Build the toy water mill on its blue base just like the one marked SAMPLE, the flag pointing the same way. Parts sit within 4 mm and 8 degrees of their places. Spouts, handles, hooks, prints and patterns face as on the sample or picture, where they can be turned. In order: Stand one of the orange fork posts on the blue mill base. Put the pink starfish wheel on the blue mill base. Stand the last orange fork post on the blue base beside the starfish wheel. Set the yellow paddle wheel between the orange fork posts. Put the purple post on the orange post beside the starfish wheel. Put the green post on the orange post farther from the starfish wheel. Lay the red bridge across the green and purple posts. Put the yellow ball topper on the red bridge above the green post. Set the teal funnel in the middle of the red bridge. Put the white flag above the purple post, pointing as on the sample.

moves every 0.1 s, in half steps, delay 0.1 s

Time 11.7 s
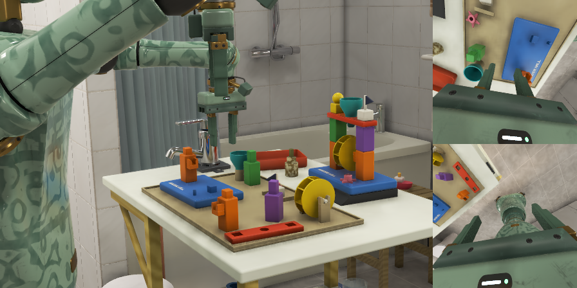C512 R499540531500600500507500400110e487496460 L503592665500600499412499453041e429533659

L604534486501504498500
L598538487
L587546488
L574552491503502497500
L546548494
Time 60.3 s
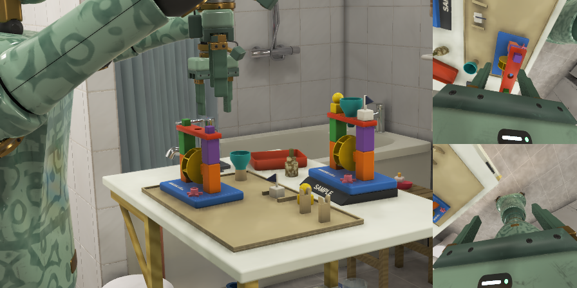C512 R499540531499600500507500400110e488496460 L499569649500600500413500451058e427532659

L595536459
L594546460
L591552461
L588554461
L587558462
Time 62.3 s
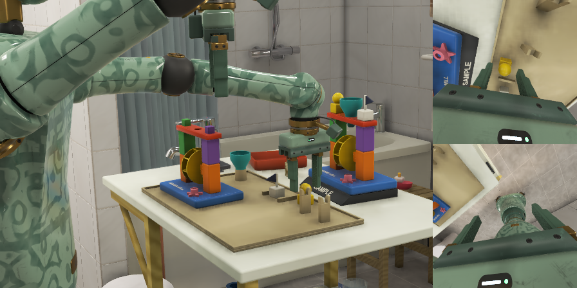C512 R499540531499600500507500400110e488496460 L546613629501600499413501450052e475545631

L500518497
hold
hold
L499498502
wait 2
L500502500
L500506500502498501460
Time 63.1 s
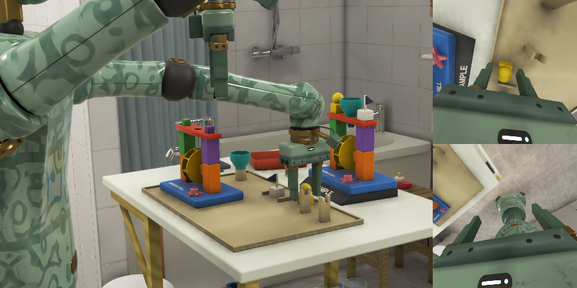C512 R499540531499600500507500400110e488496460 L547616628501600499413501450052e475547630

L500506500502498501460
L500502500500500500466
hold
L497498500
L491480505
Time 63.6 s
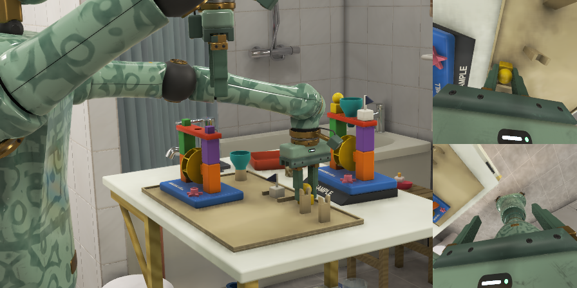C512 R499540531499600500507500400110e488496460 L547617629501600500414501450027e475547630

L479458514
L457436524
L438426535
L428424542e426454566
L422428545
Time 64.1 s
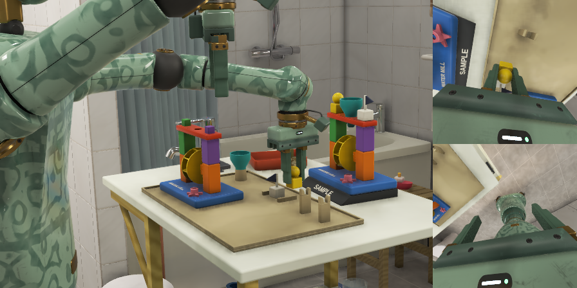C512 R499540531499600500507500400110e488496460 L539605633502600500414502450027e466541640

L419432545
L419432545
L418434547
L418434547
L418436547
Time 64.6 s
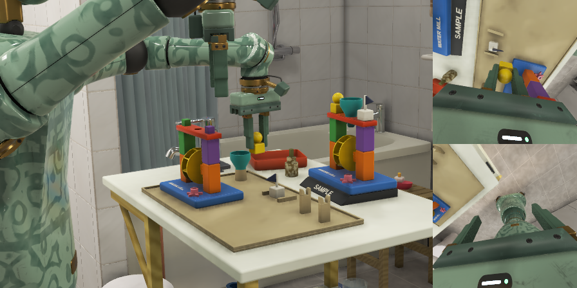C512 R499540531499600500507500400110e488496460 L518587645502600500414502450027e445533654

L417436549
L414438549
L414440549
L414444549500502503500
L416452550
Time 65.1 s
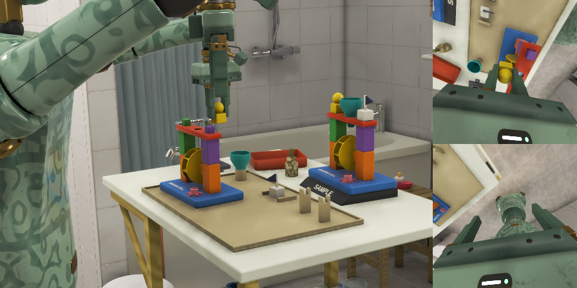C512 R499540531499600500507500400110e488496460 L496571658502600500414502450027e425533660

L425470545
L438492535
L462514521
L484526510
L495520503
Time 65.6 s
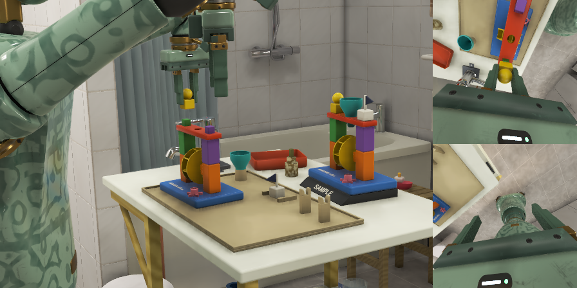C512 R499540531499600500507500400110e488496460 L479566668501600500413501450027e411537661

hold
hold
hold
L500506500
L500512500
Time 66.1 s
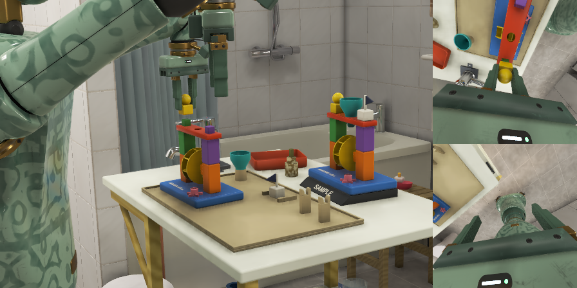C512 R499540531499600500507500400110e488496460 L478569668501600500413501450027e410538661

L498516499498500499500
L498518499
L498524499
L497530500
L497532500
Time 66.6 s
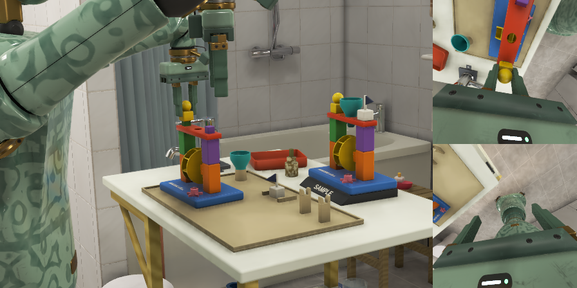C512 R499540531499600500507500400110e488496460 L479574668501600499413501450027e409539661

L499532502
L500524500
L500522500
L500510500
L499500502
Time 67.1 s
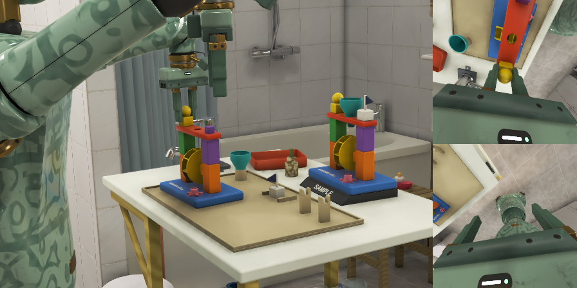C512 R498540531500600500507500400110e488496460 L478576668502600500413501450027e408539661

L500498500
L500498500
hold
hold
L500498500500500500519
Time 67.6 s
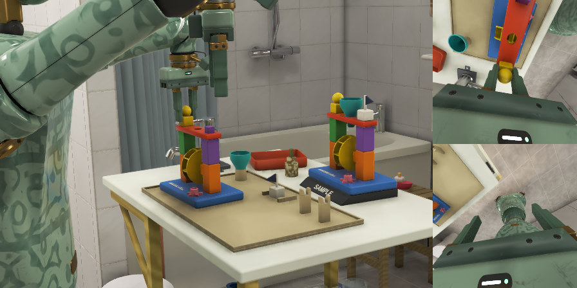C512 R499540531499600500507500400110e488496460 L478576668501600499413501450027e408539661

hold
hold
hold
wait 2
L500476500
L503450500
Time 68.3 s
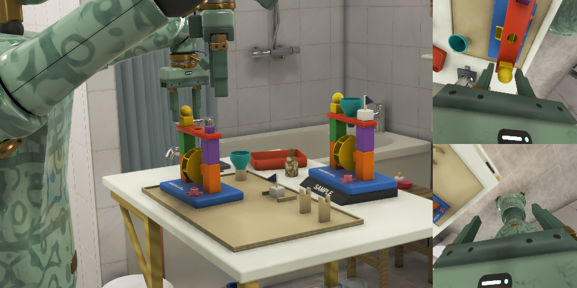C512 R499540531499600500507500400110e488496460 L478576668501600499413500450046e408539661

L513428506
L527422514500502500500
L550446527
L567482538500502500532e572470491
L579518546502502501500e577474490
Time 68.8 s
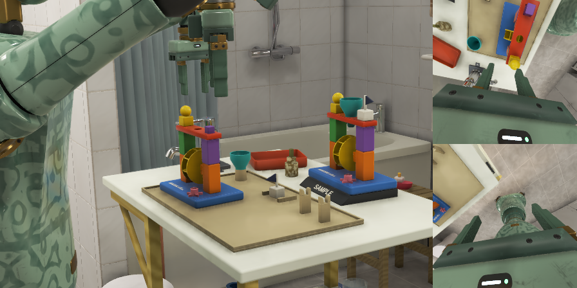C512 R499540531499600500507500400110e488496460 L486560673501600499413501451046e418534661

L582544548e577484485
L577564544503502500500e576496482
L571576542501504498500
L556588535
L543596527504502498500
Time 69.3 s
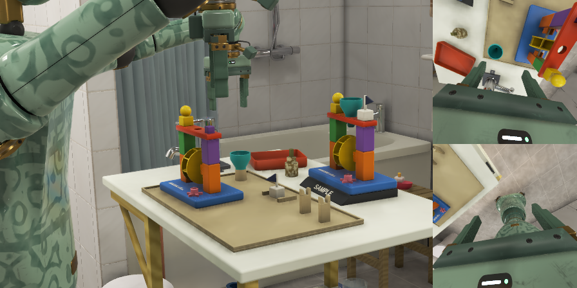C512 R499540531499600500507500400110e488496460 L507574684500600498412499453078e439531656

L526600519504502498500
L514598511503504497500
L505576507
L499550504
L497524500
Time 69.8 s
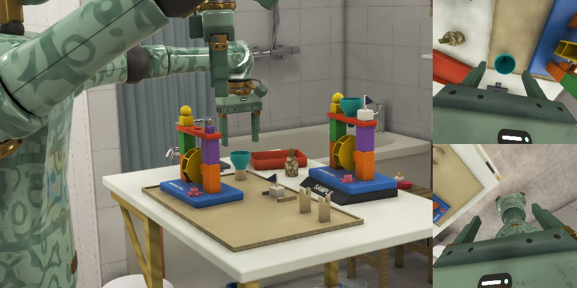C512 R499540531499600500507500400110e488496460 L512597687501600499411500455078e448539653

hold
hold
hold
L499510502502500501500
L499524502
L500532500
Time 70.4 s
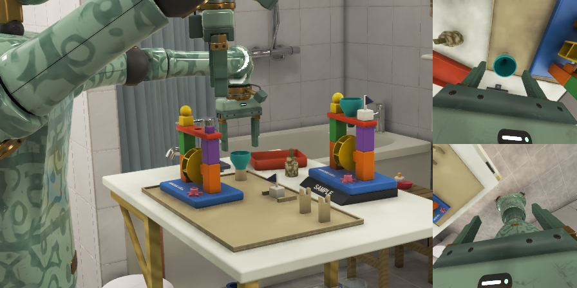C512 R499540531499600500507500400110e488496460 L512600687501600500411501455078e448541653

L500532500
L498524499
L498514499
hold
hold
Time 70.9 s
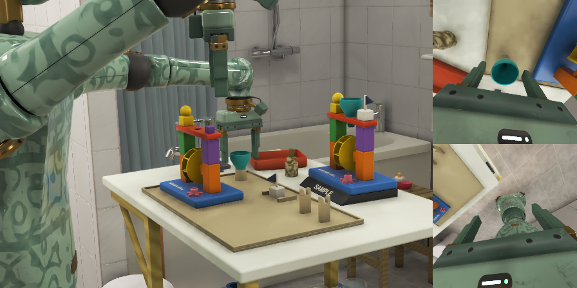C512 R499540531499600500507500400110e488496460 L512607688501600500411501455078e449543652

hold
L500498500500500500473
hold
hold
hold
L498482499
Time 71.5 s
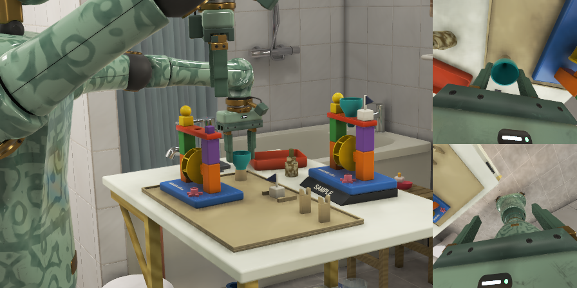C512 R499540531499600500507500400110e488496460 L512607688501600500411501455053e449544652

L498454499
L493430492
L484422479500498500500e463464517
L472418467
L464414455500498500500
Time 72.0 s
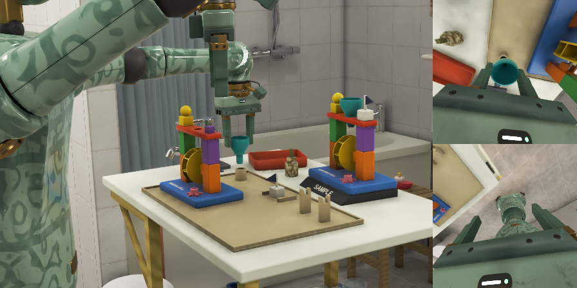C512 R499540531499600500507500400110e488496460 L511595686501600500411501455053e444538654

L459414449500498500500
L456416444499496502500
L451422440
L449424438497498500500
L449428436497498500500
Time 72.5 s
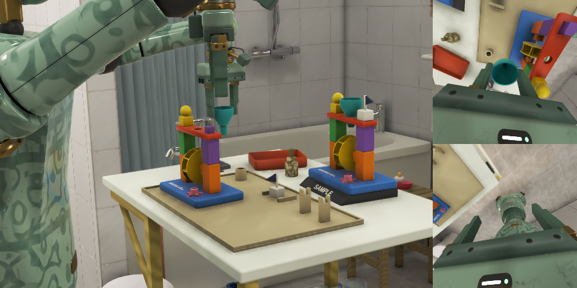C512 R499540531499600500507500400110e488496460 L500573672501600501412502453053e429533659

L448434434499498502500
L453454441499498502500
L464484453
L475510467499498502500
L487526484
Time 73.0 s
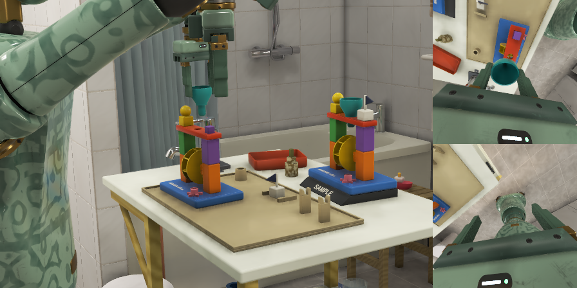C512 R499540531499600500507500400110e488496460 L487560657502600501413502451053e420533660

L495524493
L498512499
hold
L498500499
hold
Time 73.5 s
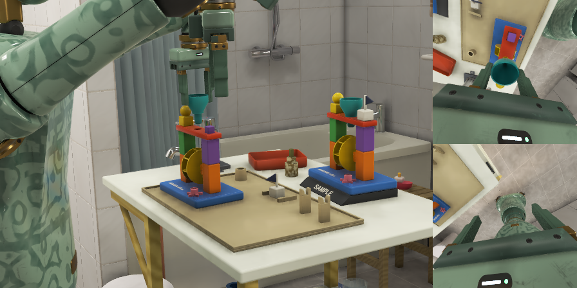C512 R499540531499600500507500400110e488496460 L486564655502600501413502450053e418535661

L498504499499500502500
L497512500
L497518500499500502500
L497518500
L500518500
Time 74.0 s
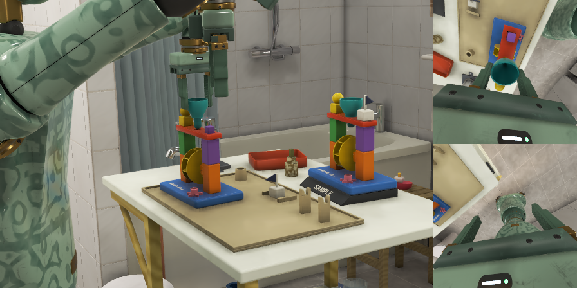C512 R499540531499600500507500400110e488496460 L486567655500600500413500450053e417535661

L500522500
L498524499
L497520500
L497516500
L498512499
